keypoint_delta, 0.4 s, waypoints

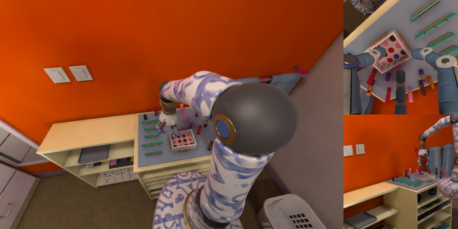R -9 530 381, 1 100 0, -58 0 82, 48, tips 0 -36 147, 26 15 147, -26 15 147. Base. Camera 1551, 0 73 68, 100 0 0

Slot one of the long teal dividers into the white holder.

R423537517471501510521500493t500510500i497497500m504498500 B500500500
